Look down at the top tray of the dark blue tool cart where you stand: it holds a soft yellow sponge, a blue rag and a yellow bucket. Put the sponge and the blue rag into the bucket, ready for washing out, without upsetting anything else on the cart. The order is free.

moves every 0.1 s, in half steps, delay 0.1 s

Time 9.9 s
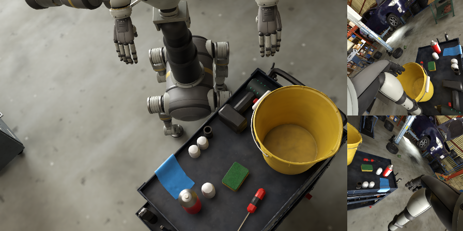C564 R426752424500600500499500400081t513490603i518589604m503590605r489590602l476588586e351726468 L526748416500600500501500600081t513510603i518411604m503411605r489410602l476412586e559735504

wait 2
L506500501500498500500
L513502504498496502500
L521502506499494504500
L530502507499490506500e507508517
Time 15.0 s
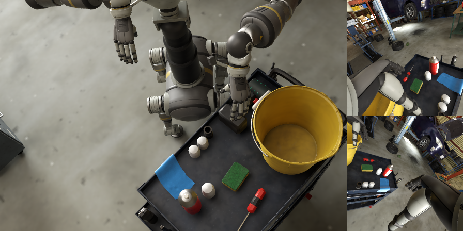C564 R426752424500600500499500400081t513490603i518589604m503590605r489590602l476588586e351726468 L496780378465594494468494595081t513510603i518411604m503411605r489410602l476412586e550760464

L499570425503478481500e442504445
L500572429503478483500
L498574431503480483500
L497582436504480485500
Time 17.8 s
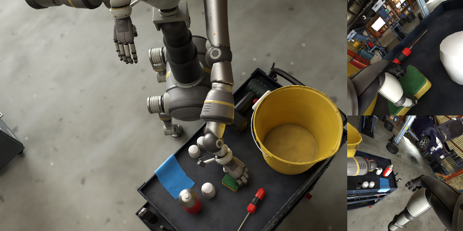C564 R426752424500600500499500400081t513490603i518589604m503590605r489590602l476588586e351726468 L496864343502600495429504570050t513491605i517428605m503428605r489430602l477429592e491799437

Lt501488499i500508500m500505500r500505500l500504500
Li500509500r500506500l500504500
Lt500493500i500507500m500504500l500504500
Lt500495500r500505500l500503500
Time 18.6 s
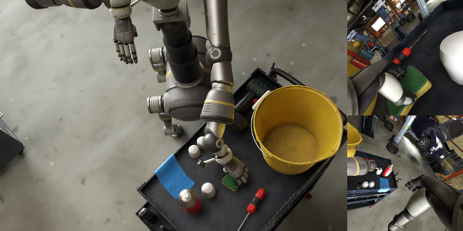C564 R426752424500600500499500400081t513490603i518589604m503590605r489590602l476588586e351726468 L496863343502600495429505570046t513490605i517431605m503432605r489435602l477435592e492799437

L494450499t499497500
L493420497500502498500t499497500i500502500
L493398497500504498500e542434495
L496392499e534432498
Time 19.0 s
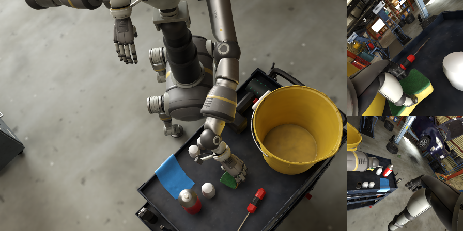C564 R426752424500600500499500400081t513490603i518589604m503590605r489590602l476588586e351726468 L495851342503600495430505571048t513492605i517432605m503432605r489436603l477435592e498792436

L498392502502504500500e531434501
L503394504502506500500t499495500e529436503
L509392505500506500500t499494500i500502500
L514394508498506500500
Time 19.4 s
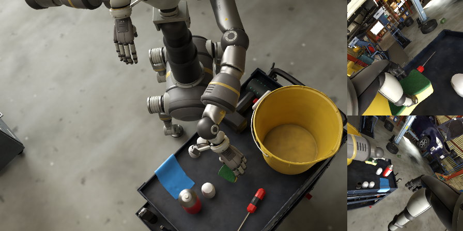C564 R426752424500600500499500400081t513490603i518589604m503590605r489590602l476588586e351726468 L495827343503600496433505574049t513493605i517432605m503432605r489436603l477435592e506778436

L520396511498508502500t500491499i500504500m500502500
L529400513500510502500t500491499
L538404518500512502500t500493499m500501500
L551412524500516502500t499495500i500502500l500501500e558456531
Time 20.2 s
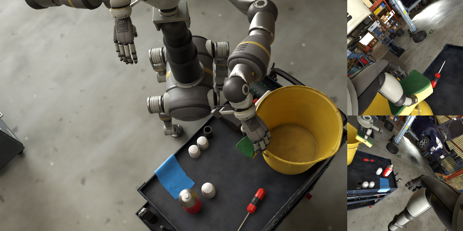C564 R426752424500600500499500400081t513490603i518589604m503590605r489590602l476588586e351726468 L515789352499600496451504587046t513491605i517433605m503433605r489436603l477436592e529759447

L591486547506530499500
L594496549508532499500
L592504549508530497500
L580510543505528495500t499496500e547510547
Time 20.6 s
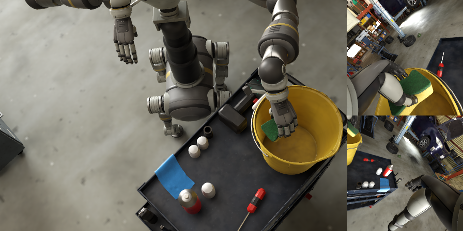C564 R426752424500600500499500400081t513490603i518589604m503590605r489590602l476588586e351726468 L535786363500600500472500596047t513492605i517432605m503433605r489436603l477436592e545760459

L565512534504522497500
L536508520504512499500
L511504506502504500500
hold
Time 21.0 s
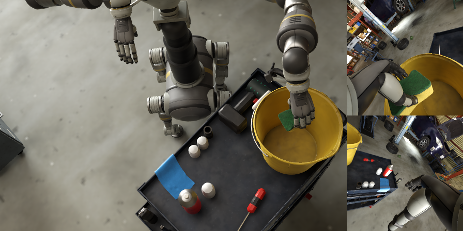C564 R426751424500600500499500400081t513490603i518589604m503590605r489590602l476588586e351726468 L547788369502600503486497599048t513493605i517432605m503433605r489436603l477436592e553763467

hold
L503542504506496501500
L506586509513490502500
L506604509513488504500
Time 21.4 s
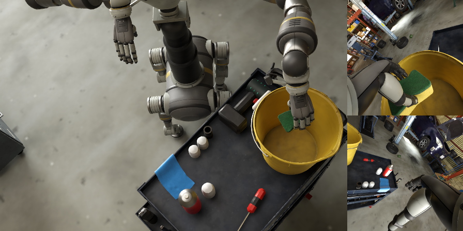C564 R426751424500600500499500400081t513490603i518589604m503590605r489590602l476588586e351726468 L547794370502600506484494598048t513493605i517432605m503433605r489436603l477436592e553764467

L506602509511490504500
L506602509509488503500e504528501
L505600507507488503500e502524498
L505600505507488505500
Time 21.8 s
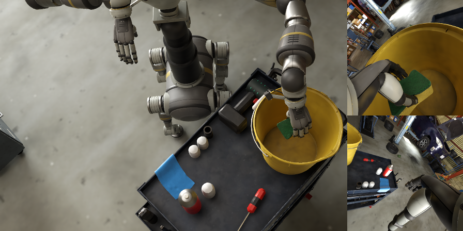C564 R426751424500600500499500400081t513490603i518589604m503590605r489590602l476588586e351726468 L548817372498599514475486596048t513493605i517432605m503433605r489436603l477436592e554771467

L505600503507488505500
L504586501505490503500
L504566501500490502500
L502544502
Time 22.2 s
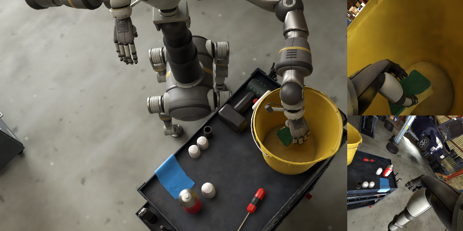C564 R426752424500600500499500400081t513490603i518589604m503590605r489590602l476588586e351726468 L549837373494598518468481593048t513493605i517432605m503433605r489436603l477436592e554778465

L502530502500496500500
L502514500
hold
hold
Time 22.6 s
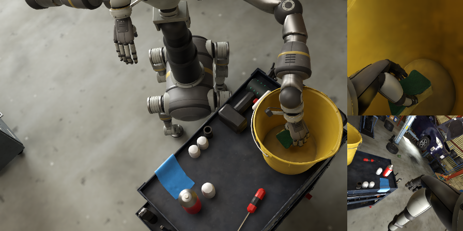C564 R426752424500600500499500400081t513490603i518589604m503590605r489590602l476588586e351726468 L550842373493598517465481592048t513493605i517432605m503433605r489436603l477436592e553781465

hold
Lt500496500i501500500m500499500r500501500l500499500
Lt500501500i500495500m500494500r500494500l500495500
Lt499507500i500490500m500489500r501486500l500488499
Lt499508500i500489500m500489500r501486500l500487498
Lt499507500i500492500r501488499l500490498
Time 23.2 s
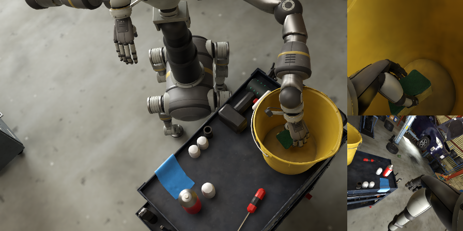C564 R426752424500600500499500400081t513490603i518589604m503590605r489590602l476588586e351726468 L550842373493598517465481592057t513496605i518426605m503427606r489430603l477430592e553781465

Lr500494499
Lt500501500i500499500r500498499
Li500501500
hold
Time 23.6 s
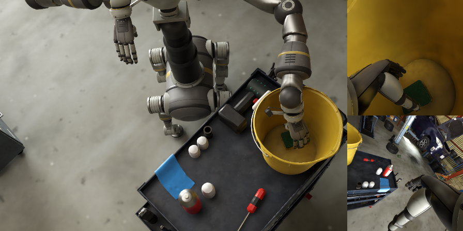C564 R426752424500600500499500400081t513490603i518589604m503590605r489590602l476588586e351726468 L550842373493598517465481592070t512502605i518419606m503420606r490419602l477420590e553781465

hold
L496470499498500502500t500498500i500502500m500503500r500504500l500510502
L493436497496500503500t500495500i500505500m500507500r500508500l500511502
L489410498496502501500t500492500i500509500m500510500r500511500l500510502e505462507
Re500500500 L486398498494502499500t500490500i500510500m500511500r500511500e505458507
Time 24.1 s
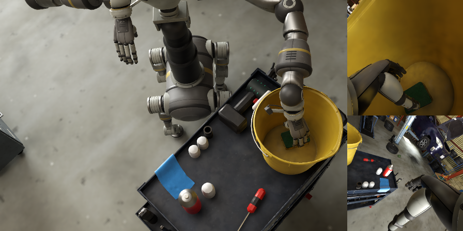C564 R426752424500600500499500400081t513490603i518589604m503590605r489590602l476588586e351726468 L549836373492598516465482592065t512500605i518422606m503423606r490423602l477428591e554779465

L483396497494504499500t500491500i500510500m500505500r500505500l500502500e503462506
L479400496496504499500t500492500i500504500m500505500r500504500e495464497
L467398487496506499500t500498500i500503500
L455408487496508499500t500498500
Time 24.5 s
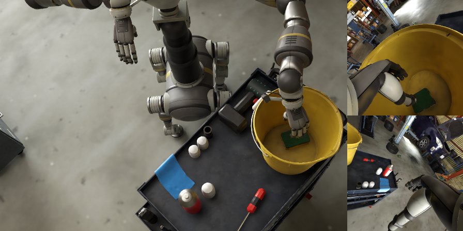C564 R426751424500600500499500400081t513490603i518589604m503590605r489590602l476588586e351726468 L545813372493599512467487594044t512489605i517433606m503432606r490432602l477433592e554770467

L438416482496510499500t501494499i500505499m500503499
L425432476497510496500t500500499i500501500m500500499
L414450470497510496500t500500499m500499500
L405466470497510496500t500502500e453474461
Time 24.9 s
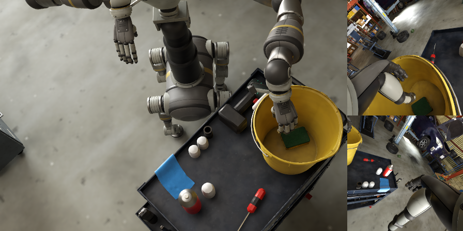C564 R426751424500600500499500400081t513490603i518589604m503590605r489590602l476588586e351726468 L530794367496599509475490596038t513486604i517436605m503435605r490434602l477433592e546762459

L400480471497512496500e448476458
L399492469497512496500
L399504469497510496500
L399512469497512496500
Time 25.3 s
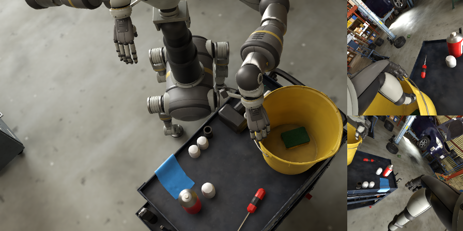C564 R426751424500600500499500400081t513490603i518589604m503590605r489590602l476588586e351726468 L511790361499600508482492598040t513487604i517435606m503434605r490434602l477433592e537759453

L400520471498512498500
L400524473498512498500e437504466
L402532474498512498500e436506468
L405536476498512498500
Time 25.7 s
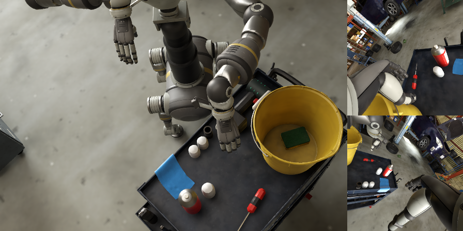C564 R426752424500600500499500400081t513490603i518589604m503590605r489590602l476588586e351726468 L489794355502600506491494599040t513487604i517435606m503434605r490434602l477433592e524760444

L406544476496512499500
L409548477496512501500
L413556480496512501500
L418562482496510501500
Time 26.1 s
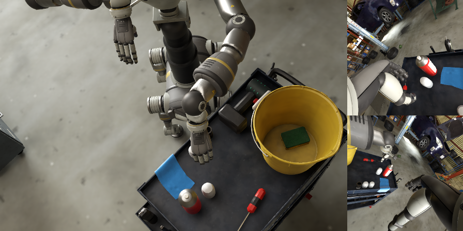C564 R426752424500600500499500400081t513490603i518589604m503590605r489590602l476588586e351726468 L465804349503600504501496600040t513487604i517435606m503434605r490434602l477433592e506766437

L422570483496510503500
L428576482496510503500e437540490
L438584484496508503500e440542494
L449590486496506503500
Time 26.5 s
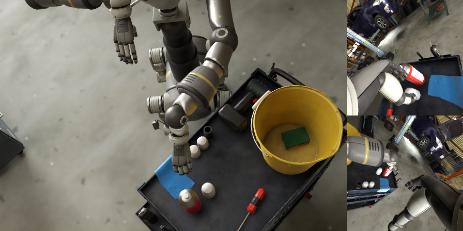C564 R426752424500600500499500400081t513490603i518589604m503590605r489590602l476588586e351726468 L450818346502600502508498600040t513487604i517435606m503434605r490434602l477433592e495773435

L459596489
L468596491499502504500
L481582495499500504500
L491562497
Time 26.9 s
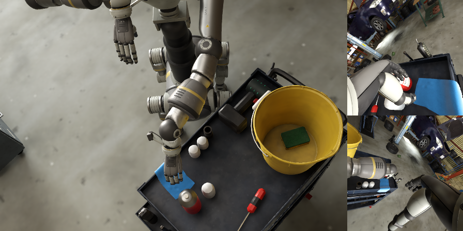C564 R426752424500600500499500400081t513490603i518589604m503590605r489590602l476588586e351726468 L441839343499600500511500599040t513487604i517435606m503434605r490434602l477433592e482785435

L498534498
hold
L500500498
L500500500500500502500
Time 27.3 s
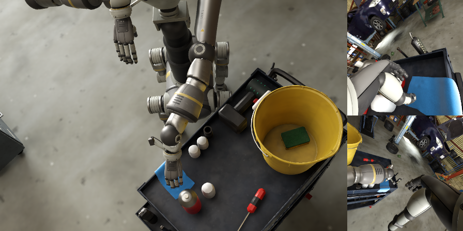C564 R426752424500600500499500400081t513490603i518589604m503590605r489590602l476588586e351726468 L440847343499600500511500599040t513487604i517435606m503434605r490434602l477433592e477791436

hold
hold
R500502500
R500512500e501538473 L498512498e502524500
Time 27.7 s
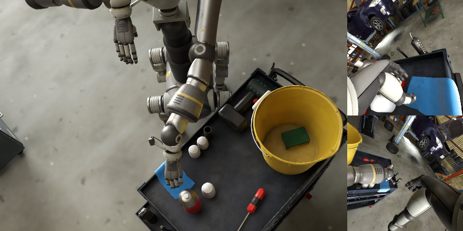C564 R426752424500600500499500400081t513490603i518589604m503590605r489590602l476588586e351726468 L440847343498600500511500599040t513487604i517435606m503434605r490434602l477433592e477791436

R500528498e505578448 L498530498e504556499
R499540494e509592444 L500546498e510578498
R501536494e510580452 L503538495e512578498
R502524502e512560463 L502520500e506564501
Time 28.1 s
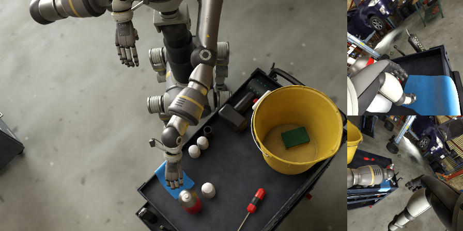C564 R426757424500600500499500400081t513490603i518589604m503590605r489590602l476588586e352740459 L439853343498600500511500599040t513487604i517435606m503434605r490434602l477433592e478801436

R501506508e510532476 L502500502e497534505
Re504512489 L500494502e495510505
hold
R500502498
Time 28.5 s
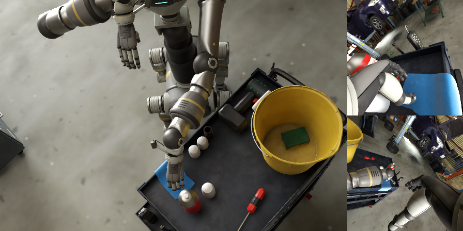C564 R426760424500600500498500400081t513490603i518589604m503590605r489590602l476588586e354748454 L440855343498600500511500599040t513487604i517435606m503434605r490434602l477433592e478810437

hold
L498508500
L494522501500504498500
L492538501500508498500e486498500
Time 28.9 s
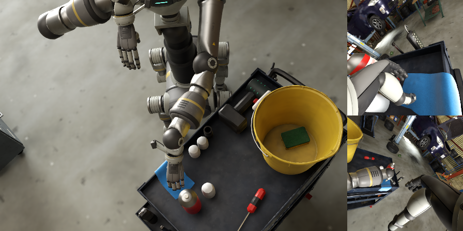C564 R426760424500600500498500400081t513490603i518589604m503590605r489590602l476588586e354748454 L440856343498600500511500599040t513487604i517435606m503434605r490434602l477433592e478810437

L494544501e484496501
L500538498e482496501
L500528500e482496501
L500518500e486496502
